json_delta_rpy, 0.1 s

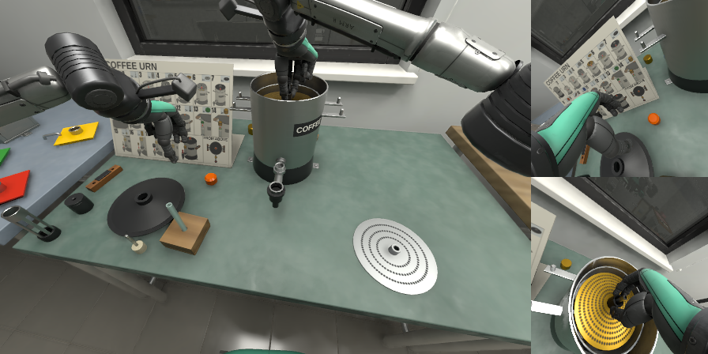R 685 -33 971, 2 -2 -100, 92 -38 2, 17, tips 16 31 124, 24 64 125, 6 62 125, -10 43 56, -22 42 51. L 554 223 902, 3 2 -100, -99 -12 -3, 54, tips 15 -12 124, 24 -81 125, 6 -81 125, -10 -40 66, -21 -39 60. Base. Head 2 30. Camera 209 3 1170, 69 3 -72, 3 -100 -1

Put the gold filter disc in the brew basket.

{"right": {"position": {"x": -0.4, "y": 0.0, "z": -7.5}, "grip": 0.02}}
